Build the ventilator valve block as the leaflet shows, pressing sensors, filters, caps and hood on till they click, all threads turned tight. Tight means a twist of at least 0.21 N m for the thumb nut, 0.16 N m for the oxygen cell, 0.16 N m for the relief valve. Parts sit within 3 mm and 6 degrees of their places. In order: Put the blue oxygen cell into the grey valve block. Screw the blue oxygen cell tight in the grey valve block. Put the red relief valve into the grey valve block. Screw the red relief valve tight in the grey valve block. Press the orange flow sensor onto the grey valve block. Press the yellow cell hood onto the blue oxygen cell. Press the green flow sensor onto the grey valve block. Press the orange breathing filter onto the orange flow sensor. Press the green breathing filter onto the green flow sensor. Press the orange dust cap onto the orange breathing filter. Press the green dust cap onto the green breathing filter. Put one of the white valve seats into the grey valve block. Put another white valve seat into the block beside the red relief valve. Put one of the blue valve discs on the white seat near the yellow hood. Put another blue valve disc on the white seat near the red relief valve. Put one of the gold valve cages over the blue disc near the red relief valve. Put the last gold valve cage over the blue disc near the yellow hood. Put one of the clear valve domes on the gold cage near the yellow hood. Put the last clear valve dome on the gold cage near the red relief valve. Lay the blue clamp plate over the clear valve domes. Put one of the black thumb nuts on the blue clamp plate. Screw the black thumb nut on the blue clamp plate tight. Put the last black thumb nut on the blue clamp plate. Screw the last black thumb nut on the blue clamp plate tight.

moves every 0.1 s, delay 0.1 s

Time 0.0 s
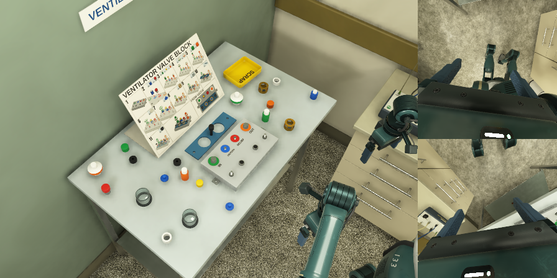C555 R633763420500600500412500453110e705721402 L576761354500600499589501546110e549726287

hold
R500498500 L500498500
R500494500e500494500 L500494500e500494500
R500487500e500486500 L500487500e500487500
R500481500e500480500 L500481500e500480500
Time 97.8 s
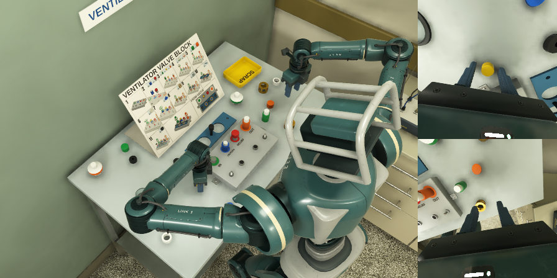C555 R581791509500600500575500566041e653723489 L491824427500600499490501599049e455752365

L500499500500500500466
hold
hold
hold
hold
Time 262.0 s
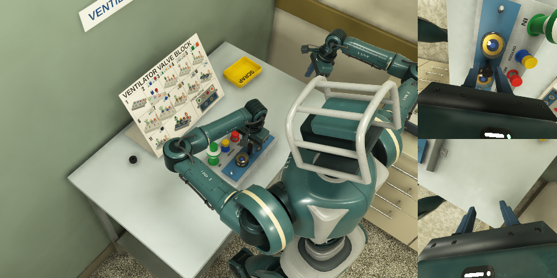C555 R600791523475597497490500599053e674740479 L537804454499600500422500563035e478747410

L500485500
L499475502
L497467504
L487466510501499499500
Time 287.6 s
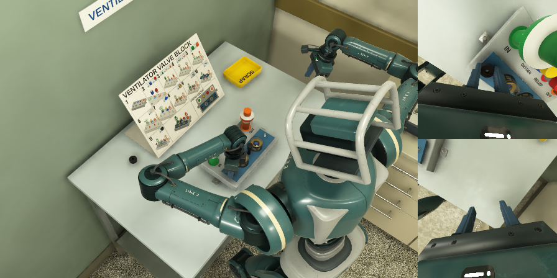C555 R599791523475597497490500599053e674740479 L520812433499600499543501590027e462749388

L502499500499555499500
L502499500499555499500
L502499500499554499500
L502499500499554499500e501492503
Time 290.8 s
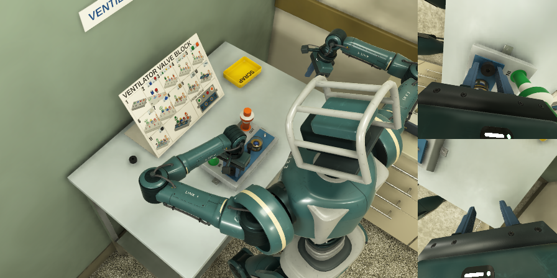C555 R600791523475597497490500599053e674740479 L520812433500600499406500535037e462754388

L500500500500446500500
L500500500500445500500e500503499
L500500500500445501500
L500500500500446501500
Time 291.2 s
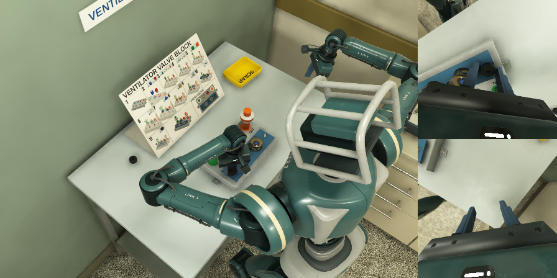C555 R600791523475597497490500599053e674740479 L520812433500600499409499459037e462756387

L500500500500446500500
L500500500500445500500
L500500500500446501500
L500500500500446501500
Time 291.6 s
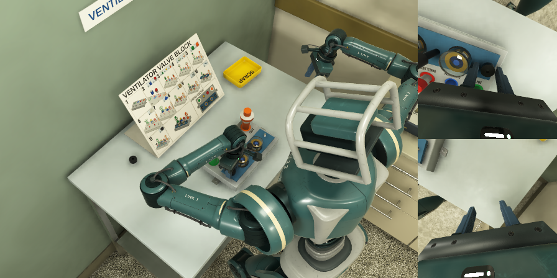C555 R600791523475597497490500599053e674740479 L520812433500600499464499407037e462759387

L500500500500446500500e501505499
L500500500500449500500
L500500500500467500500
hold
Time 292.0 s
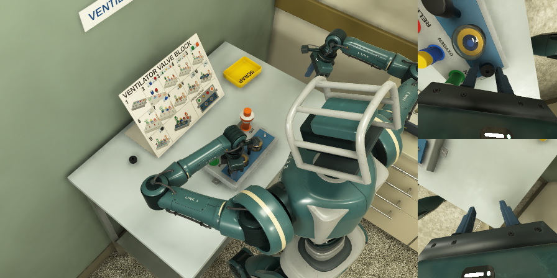C555 R600791523475597497490500599053e674740479 L520812433500600499535499406037e463761386

hold
L500500500500500500485
hold
hold
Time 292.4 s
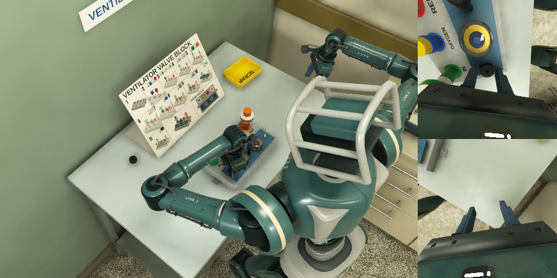C555 R600791523475597497490500599053e674740479 L520812433500600499540499408029e463761386

hold
hold
hold
L500500500500523500500
L500500500500546500500
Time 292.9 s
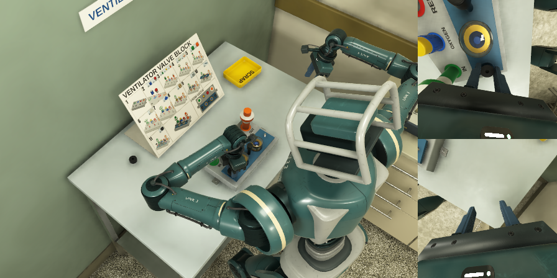C555 R600791523475597497490500599053e674740479 L520812433500600499529499404028e463761386

L500500500500558500500
L500500501500558500500
L500500501500557500500
L500500501500557500500
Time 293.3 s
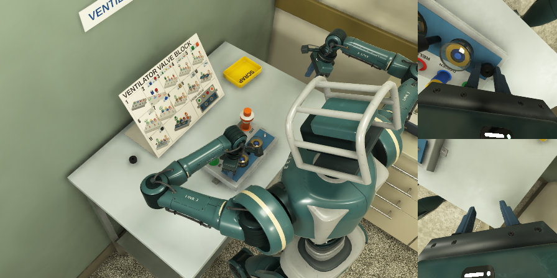C555 R600791523475597497490500599053e674740479 L520812433499600499450499414028e462758387

L500500501500558499500e500491502
L500500502500558499500
L500500502500558500500
L501500502501558500500
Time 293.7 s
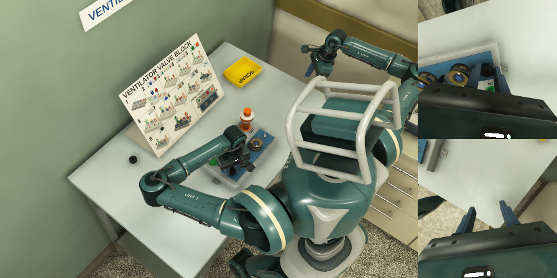C555 R600791523475597497490500599053e674740479 L520812432499600499401499488028e462755387

L501500502500558499500
L501500502500558499500
L501500502501558499500
L502500502501557499500
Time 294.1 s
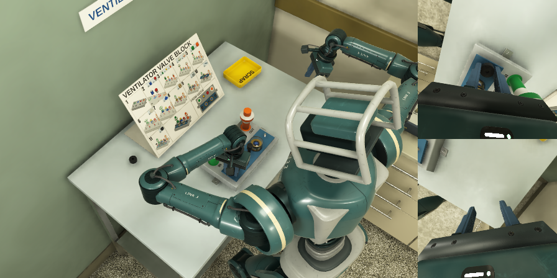C555 R600791523475597497490500599053e674740479 L520812433499600498418500557028e462753388

L502500502500558499500e500490503
L502500501500558499500
L501499501500557499500
L501499500500557499500
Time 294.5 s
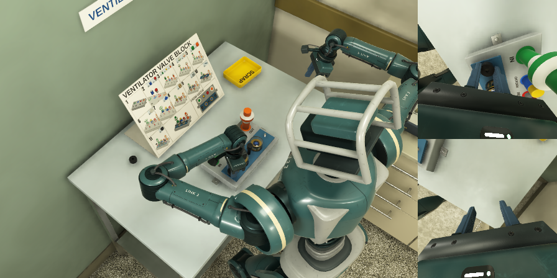C555 R600791523475597497490500599053e674740479 L520812433499600499486501599027e462750388

L501499501500557499500
L501499501500556499500
L501499501500548499500
L501499501499539499500
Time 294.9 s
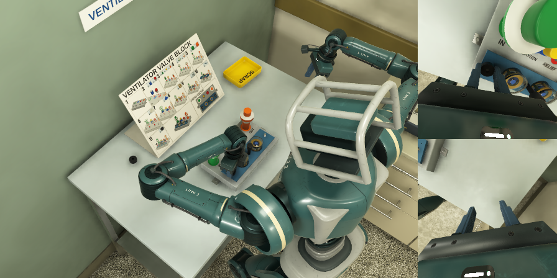C555 R600791523475597497490500599053e674740479 L520812433499600499559501581027e462748388

L501499501499533499500
L501499501500532500500
L501499501500532500500
L501499501500532500500
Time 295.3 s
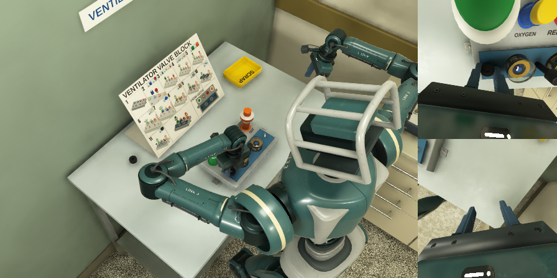C555 R600791523475597497490500599053e674740479 L520812433499600499588501547027e462747389

L500500500500489500500
hold
hold
hold
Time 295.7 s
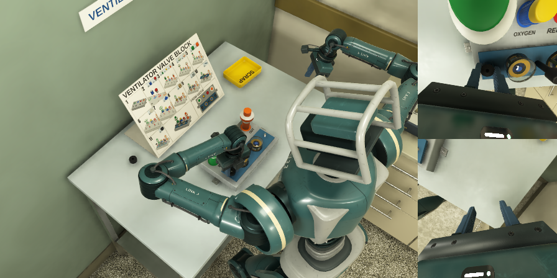C555 R600791523475597497490500599053e674740479 L520812433500600499584501554027e462748388

hold
L500500500500512500500
L500500500500524500500
L500500500500521500500
L501500500500510500500
